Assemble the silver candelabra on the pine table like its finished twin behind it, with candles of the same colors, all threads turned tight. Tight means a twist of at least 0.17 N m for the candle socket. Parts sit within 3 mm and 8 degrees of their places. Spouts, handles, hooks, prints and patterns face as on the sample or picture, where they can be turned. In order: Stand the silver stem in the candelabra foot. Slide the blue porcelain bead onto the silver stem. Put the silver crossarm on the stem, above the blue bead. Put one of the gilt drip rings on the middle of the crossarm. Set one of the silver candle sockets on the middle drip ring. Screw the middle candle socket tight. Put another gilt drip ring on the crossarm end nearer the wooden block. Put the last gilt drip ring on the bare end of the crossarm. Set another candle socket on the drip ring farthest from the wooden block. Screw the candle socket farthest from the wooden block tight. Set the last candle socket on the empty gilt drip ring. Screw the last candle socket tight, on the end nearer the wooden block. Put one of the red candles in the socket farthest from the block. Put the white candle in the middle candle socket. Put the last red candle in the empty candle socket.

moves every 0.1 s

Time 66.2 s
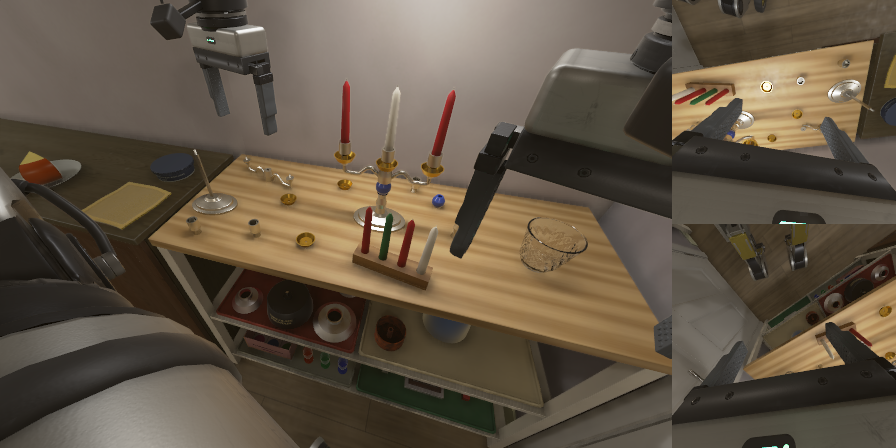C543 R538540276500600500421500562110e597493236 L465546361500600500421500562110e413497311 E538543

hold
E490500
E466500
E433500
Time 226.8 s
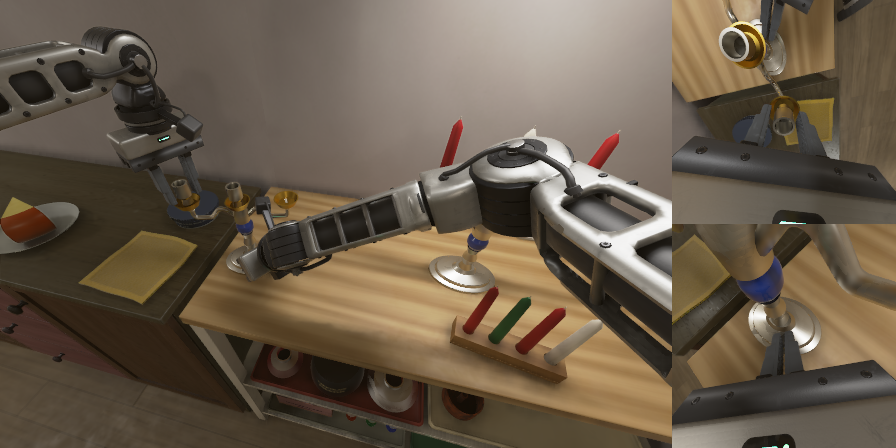C543 R461614345456574550575500566005e550542309 L434575349500600500445500417036e401524285 E495543

R500500500 L500499500500446500500
L500500500500446500500
L500500500500446500500
L500500500500446500500
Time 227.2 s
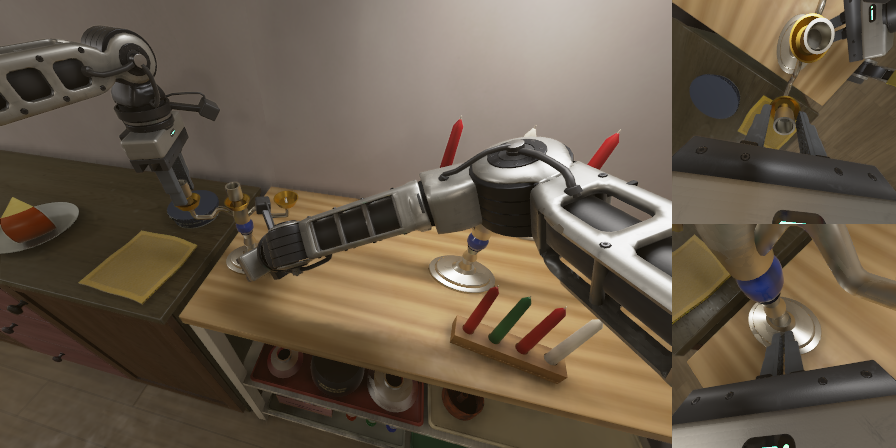C543 R461614345456574550575500566005e550542309 L434575350500600500523500403036e401523285 E495543

L500500500500446500500
L500500500500446500500
L500500500500446500500
L500500500500446500500
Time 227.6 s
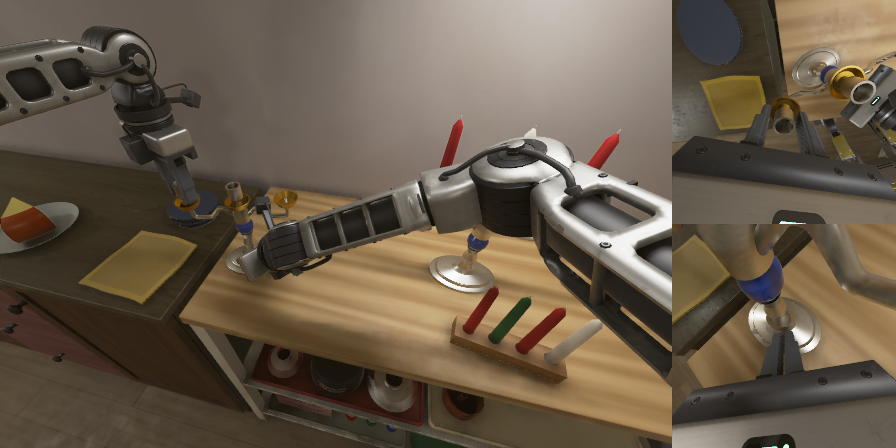C543 R461614345456574550575500566005e550542309 L434575350500600500587500451036e401523285 E495543

L500500500500446500500e500495499
L500500500500446500500
L501500500500446500500
L500501500500446500500
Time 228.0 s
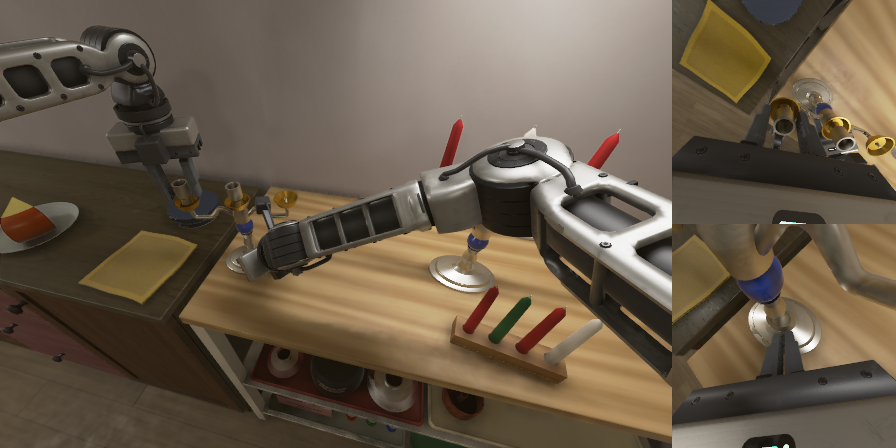C543 R461614345456574550575500566005e550542309 L434575350500600500595500530036e401521285 E495543

L500500500500446500500
L500500500500446500500
L500500500500446500500
L500500500499446500500
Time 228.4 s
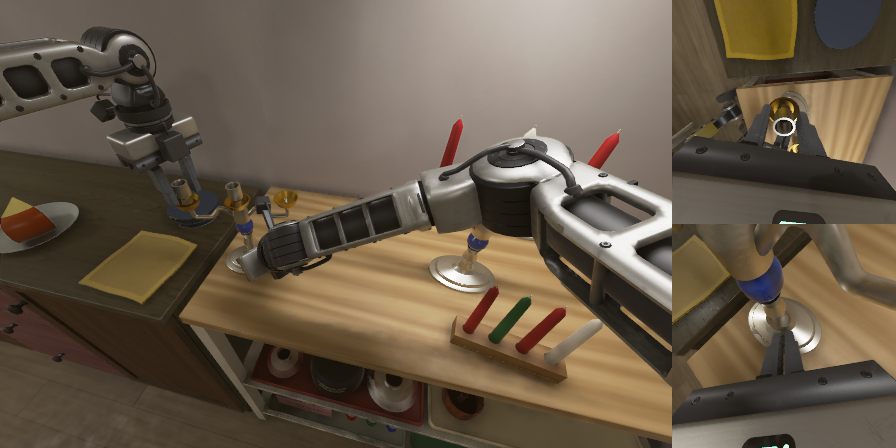C543 R461614345456574550575500566005e550542309 L434575350500600500543500590036e401521285 E495543

L500499500499446500500
L500500500500446500500e501494500
L500500500500446500500
L500500500500446500500
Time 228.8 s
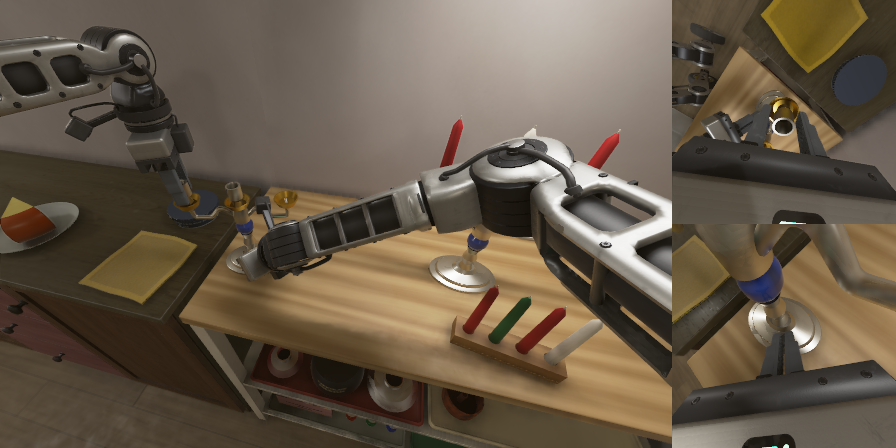C543 R461614345456574550575500566005e550542309 L434575350500600500463500593036e402519285 E495543

L500500500500458500500
L500500500500480500500
hold
hold
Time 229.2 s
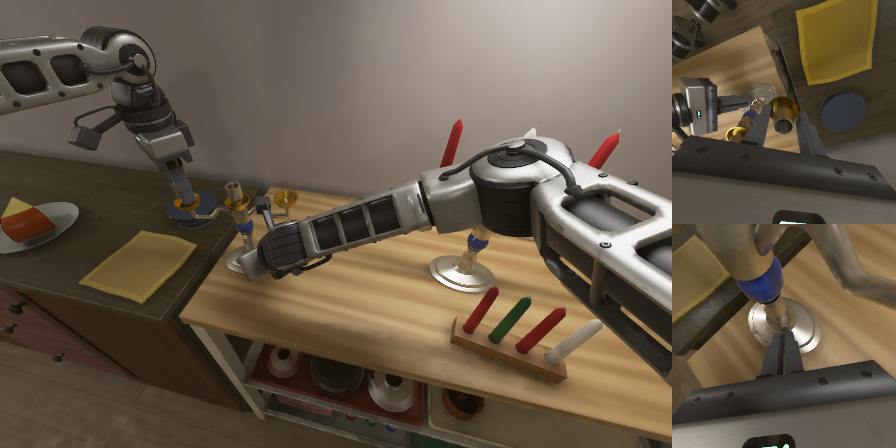C543 R461614345456574550575500566005e550542309 L434575350500600500431500572036e402519285 E495543

R500502500 L500500500500523500483
R500504500 L500500500500546500500
R500504500e497499500 L500500500500553500500
R500506500 L500500500500554500500
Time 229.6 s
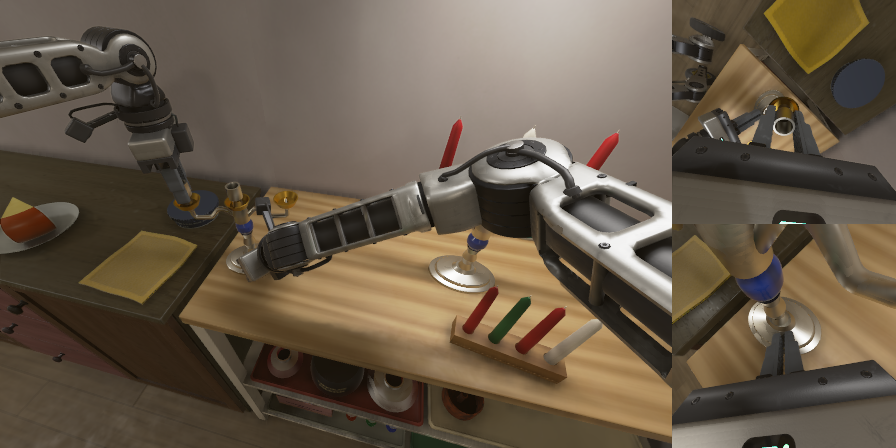C543 R461614345455574550575500566005e550542309 L434575350500600500478500598024e401520285 E495543

L500500500500554500500
L500500500500554500490
L500500500500554500500
L500500500500554500500
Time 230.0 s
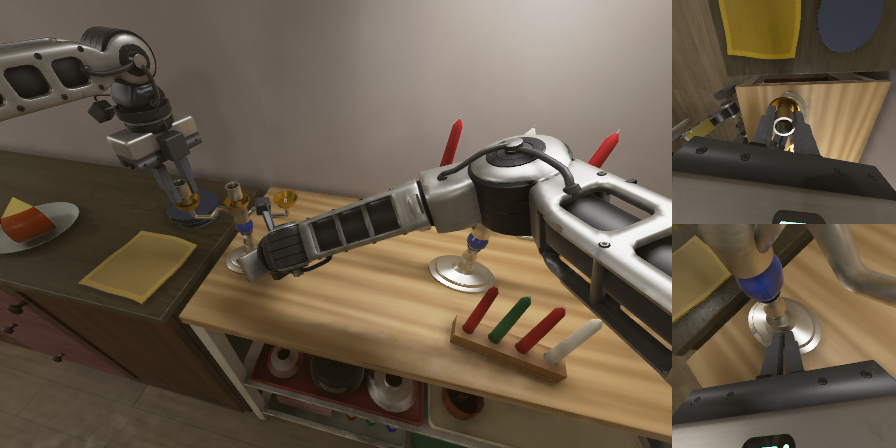C542 R461614345455574551575500566005e550542309 L434575350500600500556500583024e401521285 E495543

L500500500500554500500e500499500
L500500500500554500500
L500500500500554500500
L500500500500554500500
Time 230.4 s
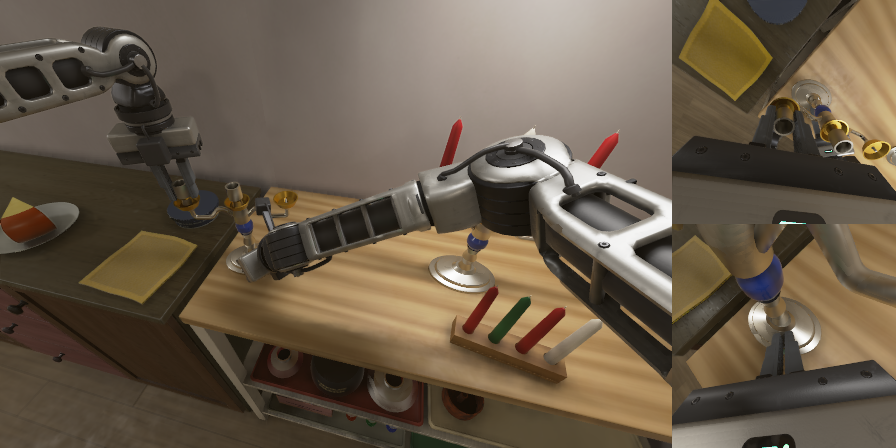C542 R461614345455574551575500566005e550542309 L434575350500600500597500525024e401522285 E495543

L500500500500554500500
L500500500500554500500
L500500500500554500500
L500500500500554500500
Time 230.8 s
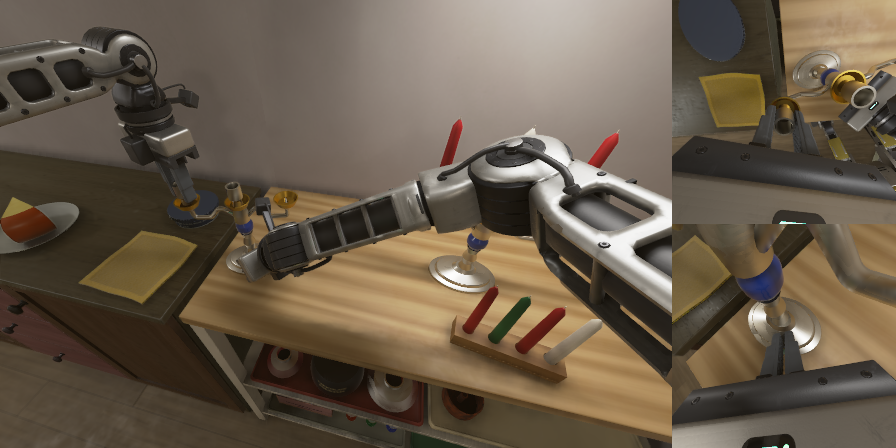C542 R461614345455574551575500566005e550542309 L434575350500600500579500438024e401523286 E495543

L500500500500554500500
L500500500500554500500e500498500
L500499500500554500500
L500499500500554500500
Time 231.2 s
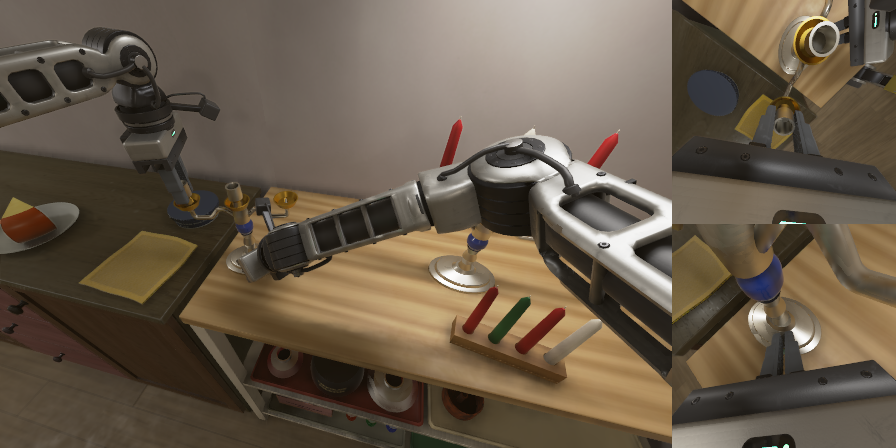C542 R461614345455574551575500566005e550542309 L434575350500600500519500402024e401523286 E495543

L500499500500554499500
L500499500500554500500
L500499500500554500500
L500499500500554499500
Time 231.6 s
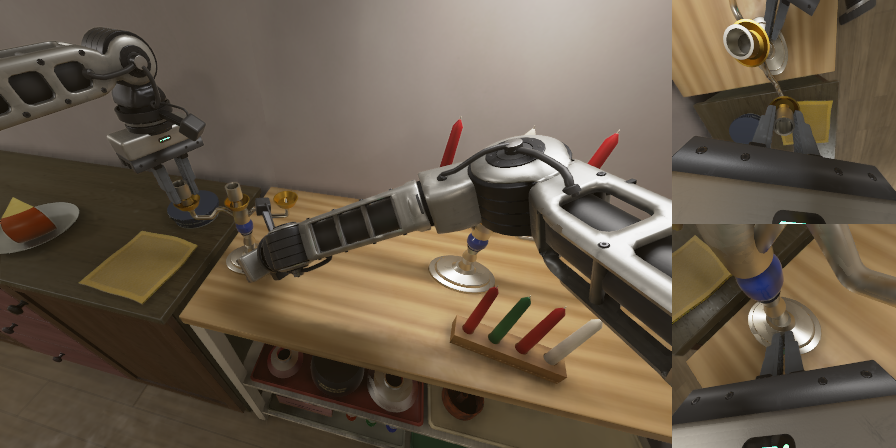C543 R461614345455574551575500566005e550542309 L434575350499600500441500419024e401524286 E495543

L500499501500554500500
L500499501500554500500
L500499500500554499500
L500499500500546500511e500497500
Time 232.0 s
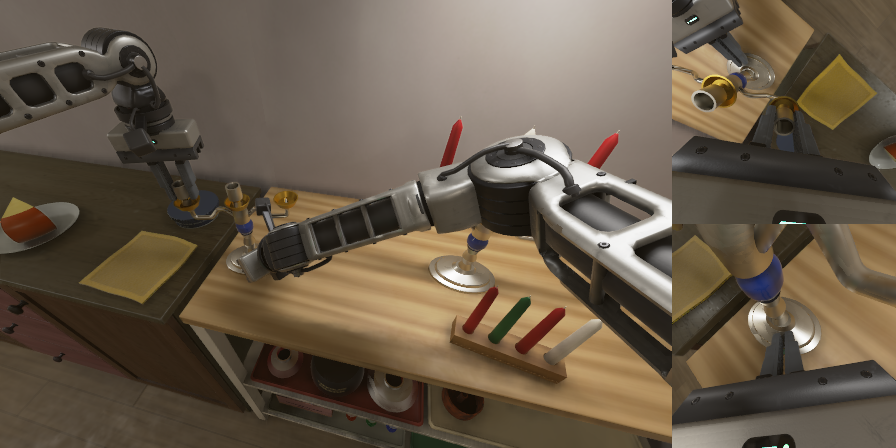C542 R461614345455574551575500566005e550542309 L434576350500600500400500498024e401525286 E495543

L500499500500508500500
L500499501500468499500
L499501501499450499500
L500502501499446500500
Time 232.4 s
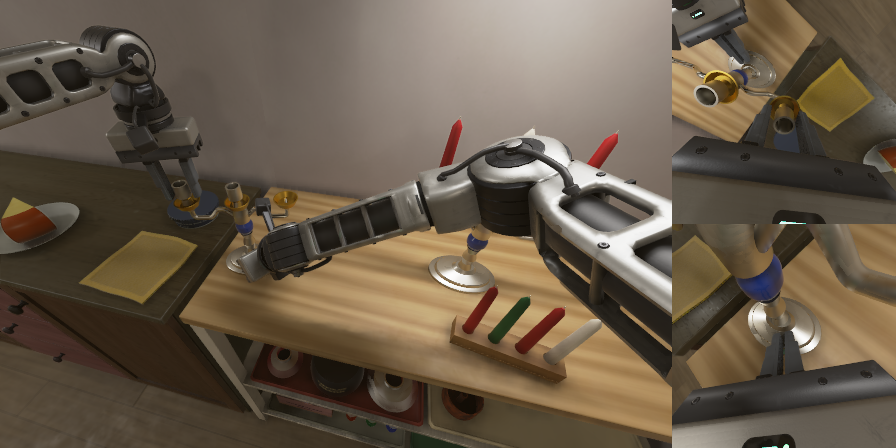C542 R461614345455574551575500566005e550542309 L434575350500600500404500473035e401525286 E495543

L500501500500446500500
L499501500500446500500
L499501501500446500500
L500501501500446500500
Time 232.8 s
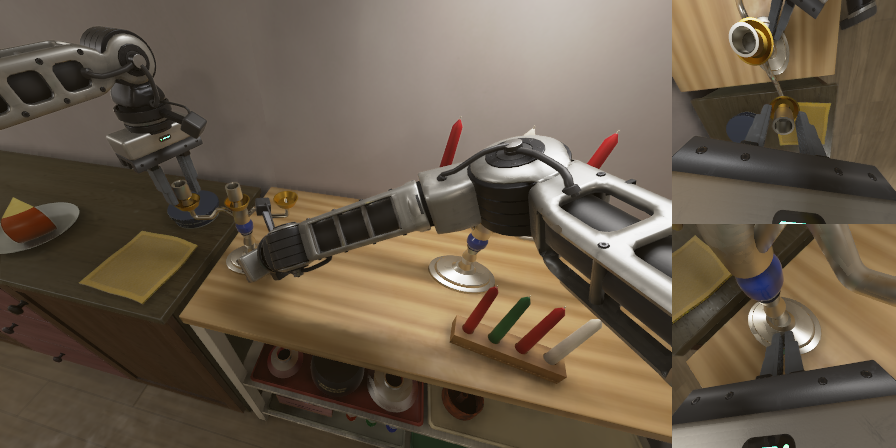C542 R461614345455574551575500566005e550542309 L434575350500600500445500416035e401525286 E495543

L500501501500446500500e500495499
L499500501500446500500
L500500501500446500500
L500501500499446500500
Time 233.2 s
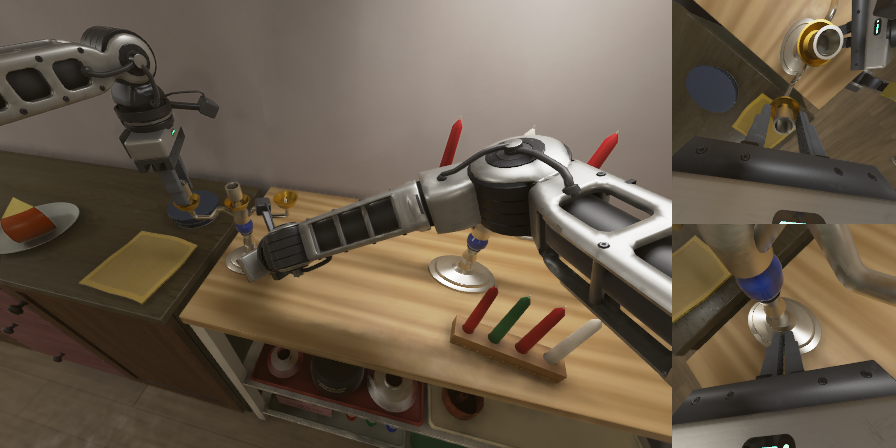C542 R461614345455574551575500566005e550542309 L434575350500600500534500406035e401523286 E495543

L500501500500446500500
L500501501500446500500
L499500501500446500500
L499500501500446500500
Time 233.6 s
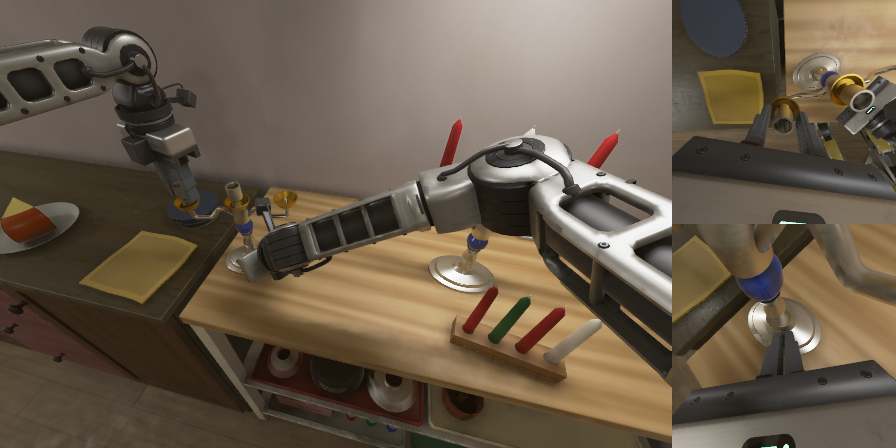C542 R461614345455574551575500566005e550542309 L434575350500600500587500451035e401523286 E495543

L500501500500446500500
L500501500500446500500e500495499
L499501501500446500500
L500500501500446499500
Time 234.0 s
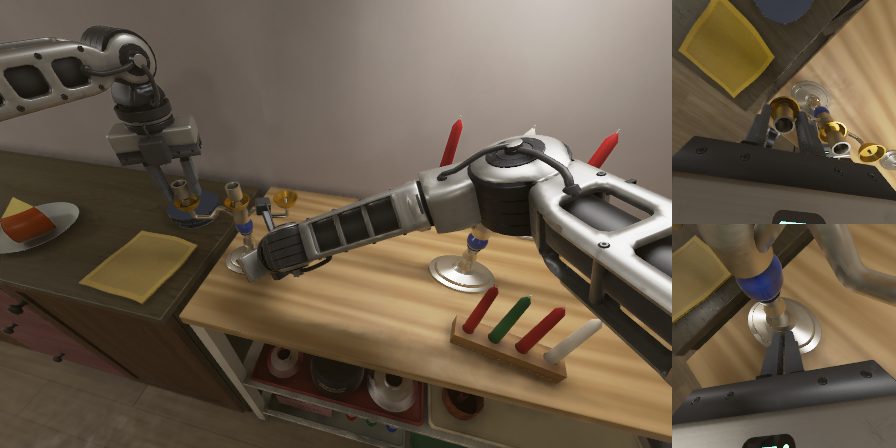C542 R461614345455574551575500566005e550542309 L434575350500600500591500540035e401521285 E495543

L500501501500446500500
L500500501500446500500
L500500501500446500500
L499501500499446500500
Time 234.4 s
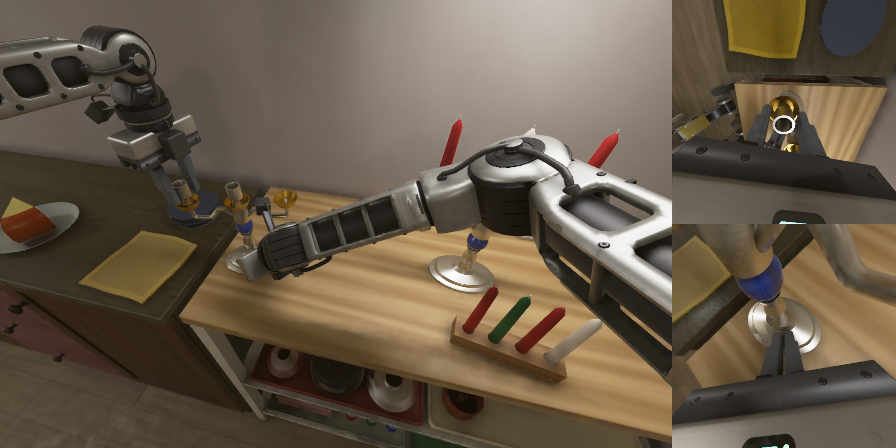C542 R461614345455574551575500566005e550542309 L434575350500600500533500594035e401521285 E495543

L500501500499446500500
L500501501500446500500
L500501501500446500500e500494498
L499501500500450500500
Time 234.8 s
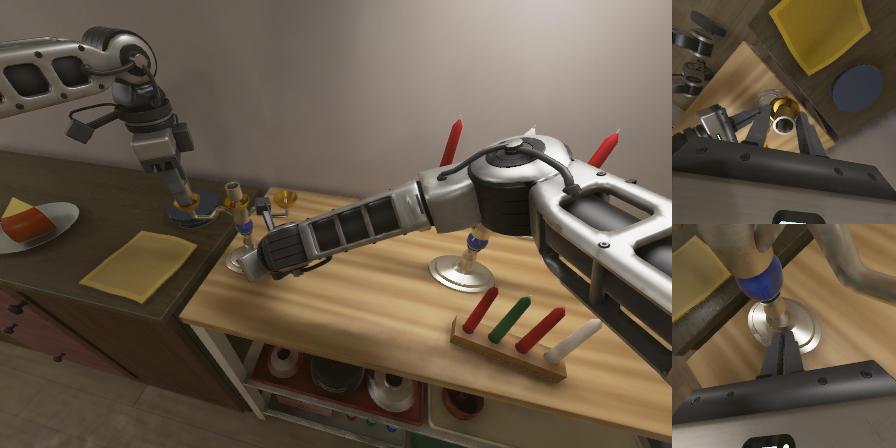C542 R461614345455574551575500566005e550542309 L434575350500600500463500593035e401520285 E495543

L500500501500469500500
hold
L500501501500498500500
hold
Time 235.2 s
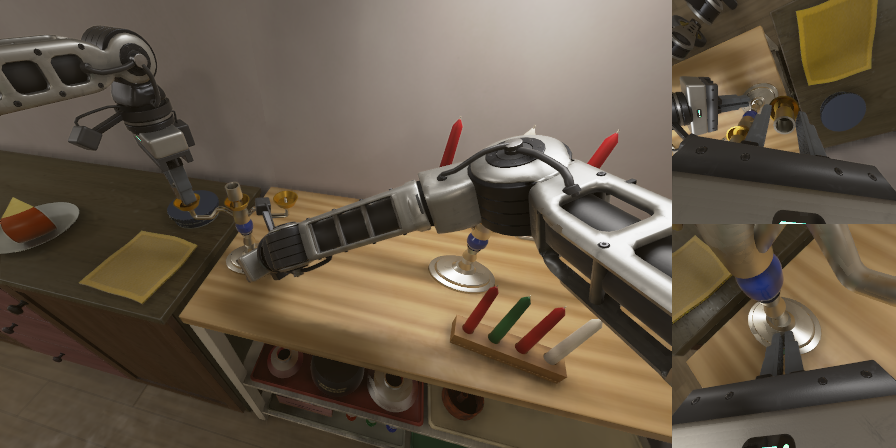C542 R461614345455574551575500566005e550542309 L434575350500600500431500572035e402519285 E495543

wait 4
L499501501
hold
hold
hold
L500501501500523500483
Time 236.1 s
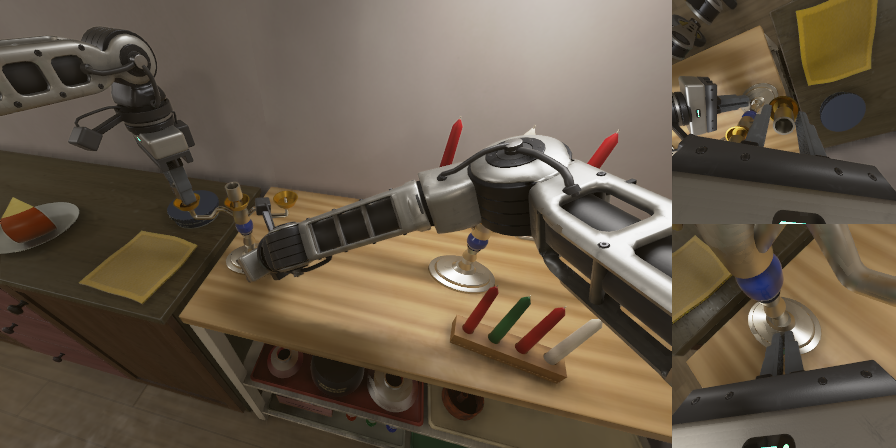C542 R461614345455574551575500566005e550542309 L434575350500600500431499572035e402519285 E495543

L500501501500546500500
L499501500500553500500
L499500500500554500500
L499500501500554500500
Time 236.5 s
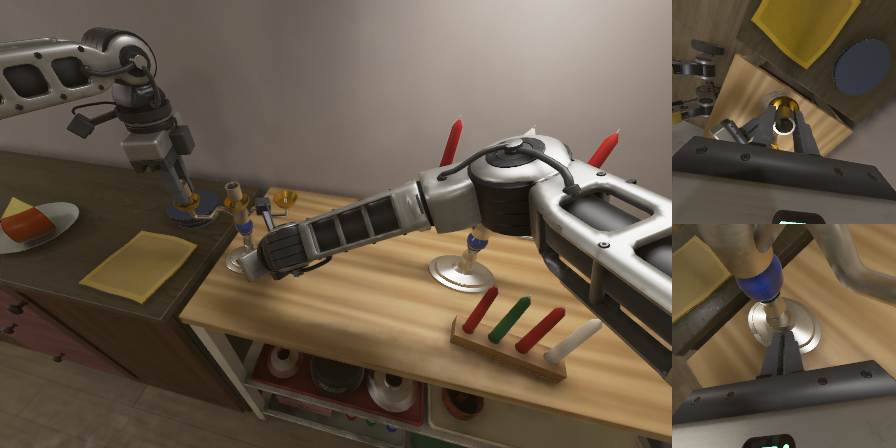C542 R461614345455574551575500566005e550542309 L434575350500600501488499599024e401521285 E495543

L499500501500554500500
L499500501500554500490
L499500501500554500500
L499500501500554500500
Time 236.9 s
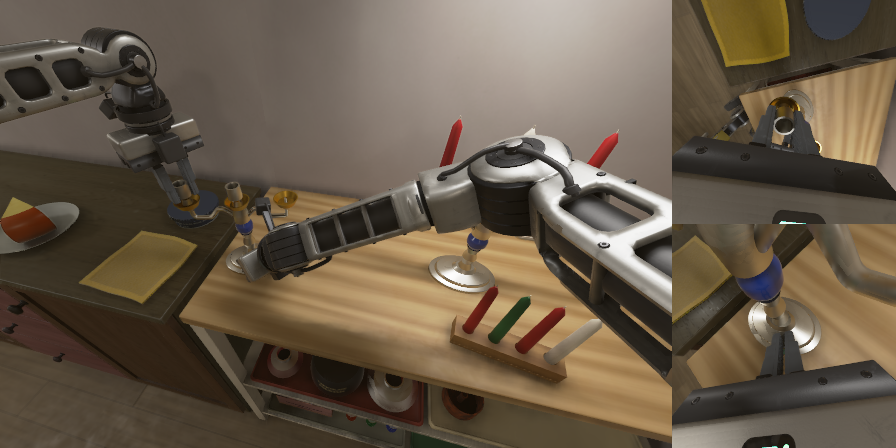C542 R461614345455574551575500566005e550542309 L434575350500600500572500570024e401522285 E495543

L499500501500554500500e501498501
L499500501500554500500
L500500501500554500500
L500500501500554500500
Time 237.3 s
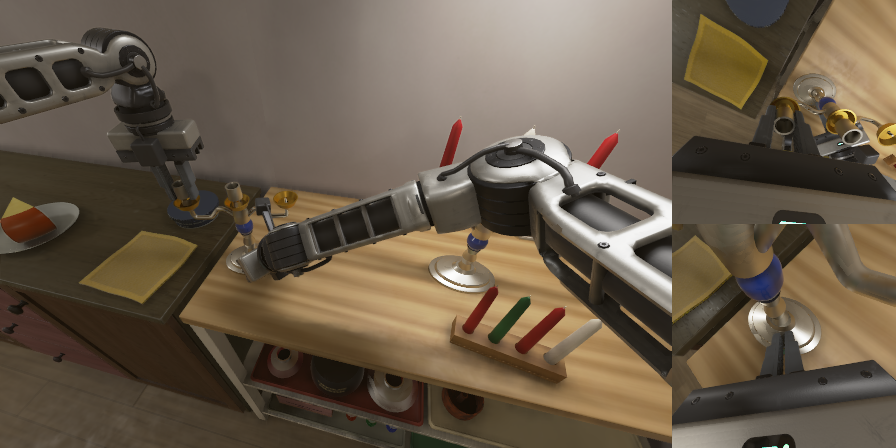C542 R461614345455574551575500566005e550542309 L434575350500600500600500495024e401522285 E495543

L500500502500554500500
L500500501500554500500
L500500501500554500500
L500500501500554500500
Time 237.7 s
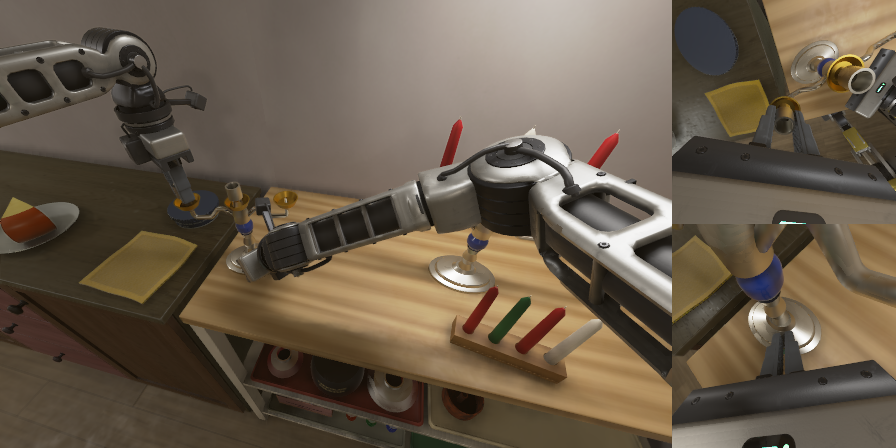C542 R461614345455574551575500566005e550542309 L433576350500600500565500424024e401523286 E495543

L500500501500554500500
L501500501500554500500
L501500500500554500500e499498498
L501500500500554499500
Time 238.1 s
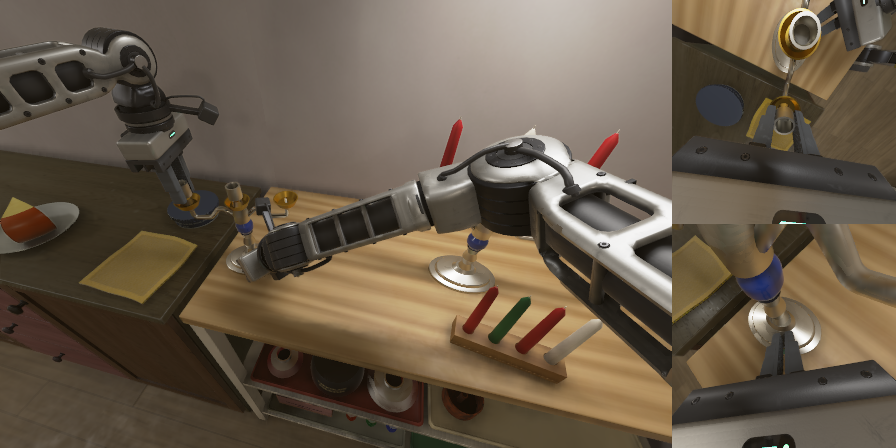C542 R461614345455574551575500566005e550542309 L433575350500600500489500401024e401524286 E495543

L501500500500554500500
L501500500500555500500
L501500500500555499500
L501500500500554499500
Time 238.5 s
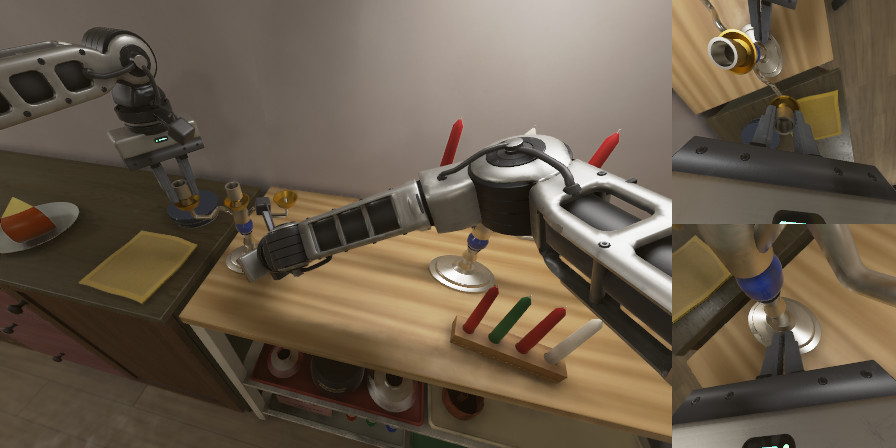C542 R461614345455574551575500566005e550542309 L433575350500600500426500433024e401524286 E495543

L501500500500554500500
L500500500500554500500
L500500500500546499512
L500500500500509499500
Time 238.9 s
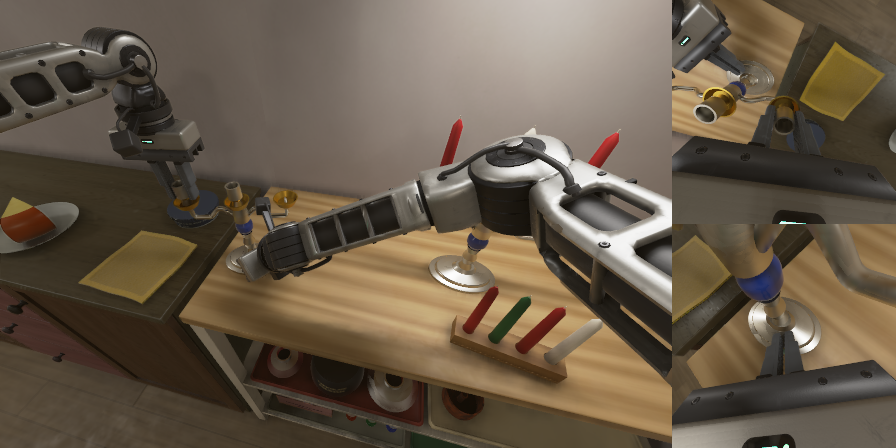C542 R461614345455574551575500566005e550542309 L434575350500600500401500514036e401525286 E495543

L500500500500468500500e500497500
L500501500499449500500
L500501501500446500500
L499501501500446500500
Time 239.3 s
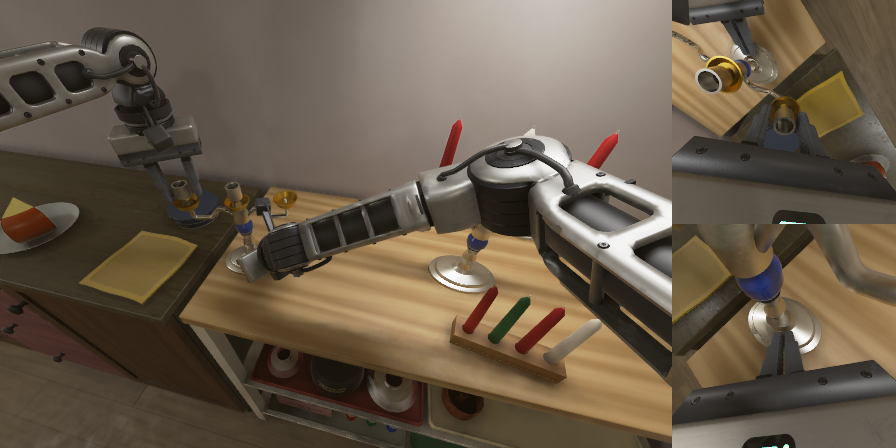C542 R461614345455574551575500566005e550542309 L434575350500600500411500454036e401525286 E495543

L499501501500446500500
L499500500500446500500e500496500
L500500500500446500500
L500500501500446500500
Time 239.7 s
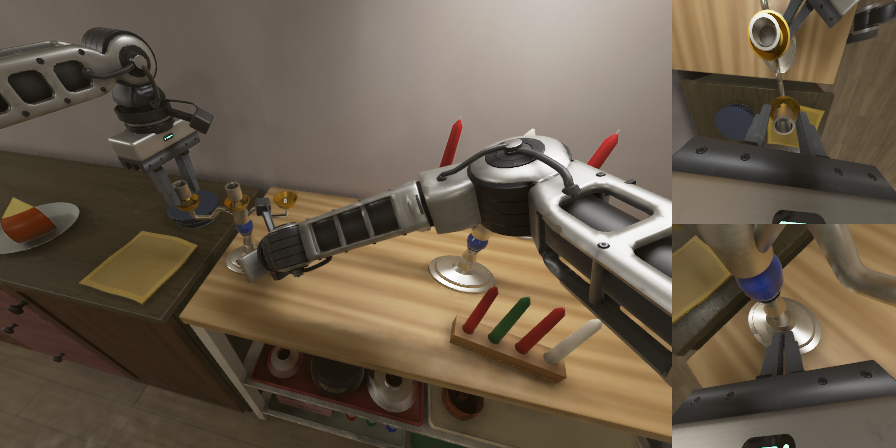C542 R461615345455574551575500566005e550542309 L434575350500600500473500404036e401524286 E495543

L500501501500446499500
L500501501500446499500
L499501500499446500500
L499501500499446500500
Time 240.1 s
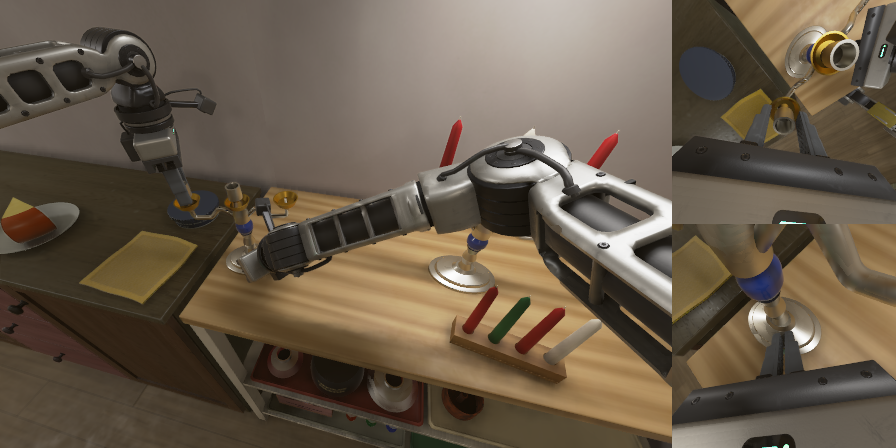C542 R461615345455574551575500566005e550542309 L434575350500600500552500415036e401524286 E495543

L500501501500446500500e500495499
L500501501500446500500
L500500501500446500500
L500500501500446500500
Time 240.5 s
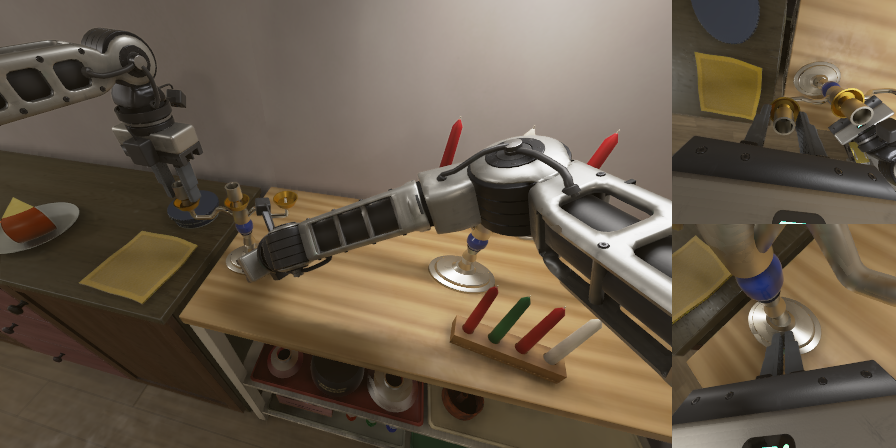C542 R461614345455574551575500566005e550542309 L434576350500600500595500470036e401522286 E495543

L500500500500446500500
L500501500500446500500
L499501501500446500500
L499501501499446500500
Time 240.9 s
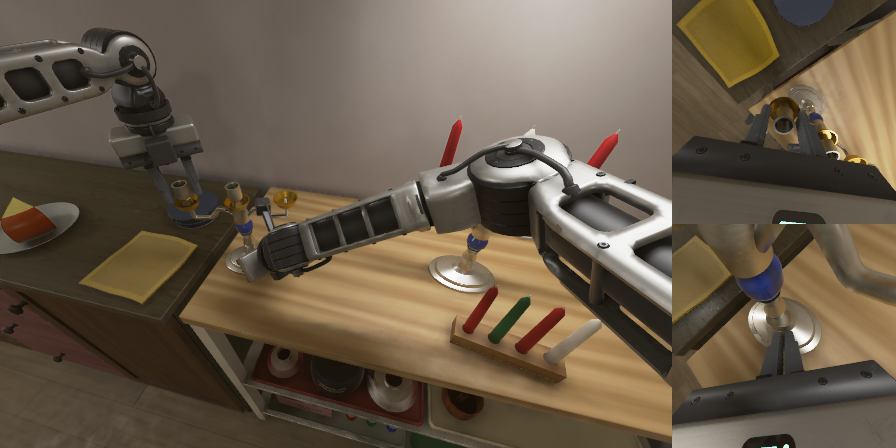C542 R461614345455574551575500566005e550542309 L434575350500600501581500558036e401522285 E495543

L500500501499446500500
L500501501500446500500e501495500
L500501500500446500500
L500500500500446500500
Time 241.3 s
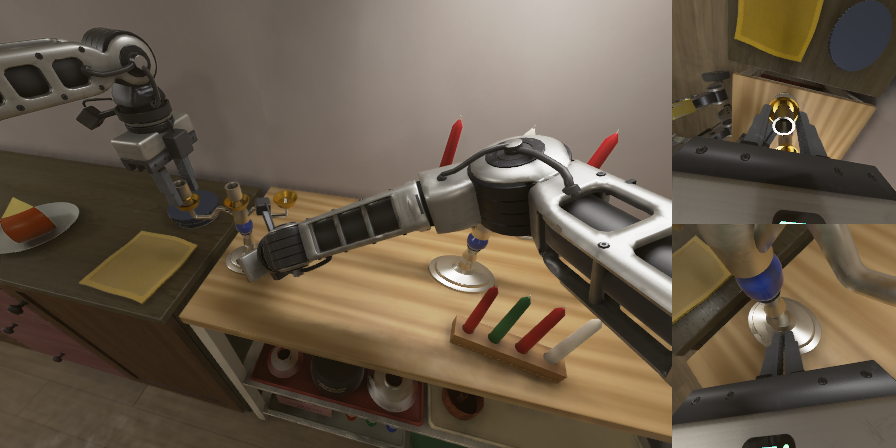C542 R461614345455574551575500566005e550542309 L434575350500600500513500599036e401521285 E495543

L500500501500446500500
L500501501500446500500
L500501501500450500500
L499501500500469500500
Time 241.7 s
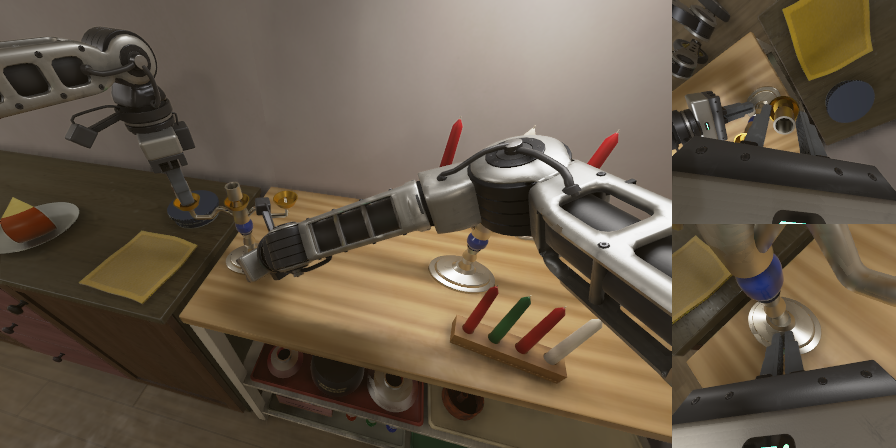C542 R461614345455574551575500566005e550542309 L434575350500600501438499578036e401520285 E495543

hold
hold
L500500501499500499500
hold
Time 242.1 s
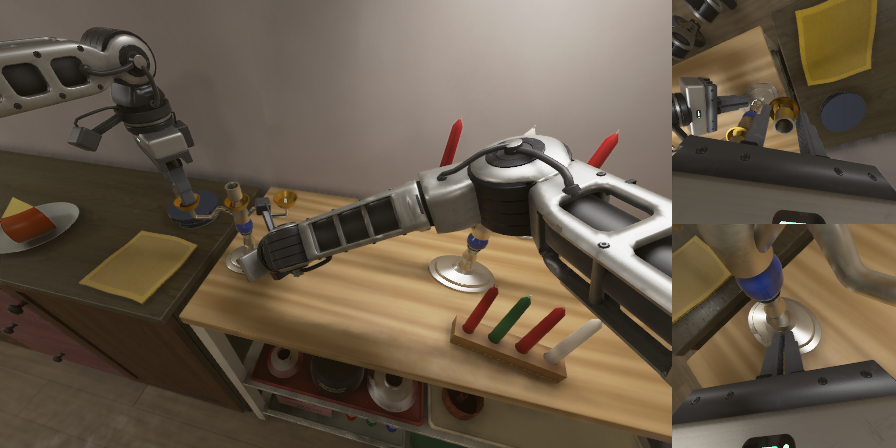C542 R461614345455574551575500566005e550542309 L433575350500600500431500572036e401520285 E495543

L500501501500500500500
hold
L500501501500504500483
L500501500500523500500
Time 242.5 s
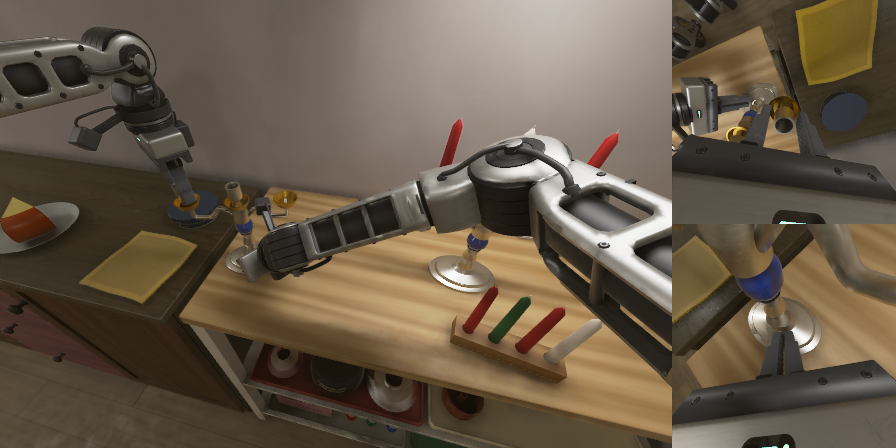C542 R461614345455574551575500566005e550542309 L434575350500600500432500574036e401520285 E495543

L500501500500543500500
L499501500500552500500
L499501501500554500500e501499501
L499501501500554500500
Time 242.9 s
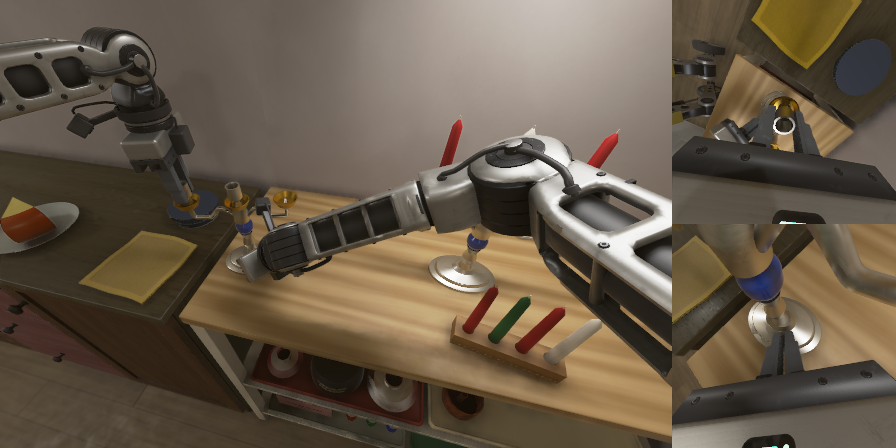C542 R461614345455574551575500566005e550542309 L434575350500600500498500600024e401521285 E495543

L499501501500554500490
L499501501500554500500
L500500501500553500500
L500500501500553500500
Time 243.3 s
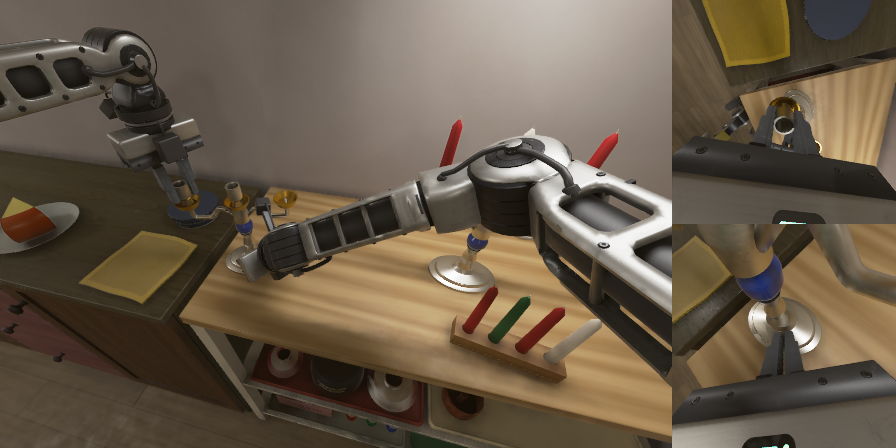C542 R461614345455574551575500566005e550542309 L434575350500600500571500570024e401522286 E495543

L500500501500554500500
L500500501500554500500
L500500501500554500500
L500500501500554499500
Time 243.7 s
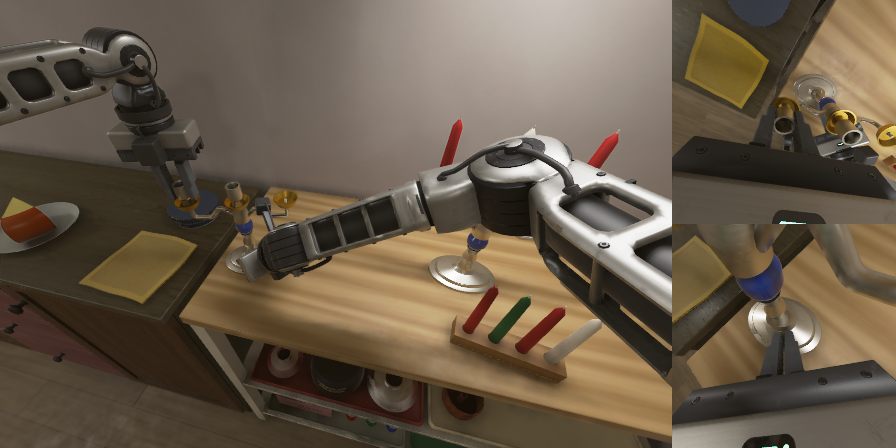C542 R461614345455574551575500566005e550542309 L434575350500600500600500496024e401523286 E495543

L500500501500554499500
L500500501500554499500e500498500
L500500501500554499500
L501500501500554499500
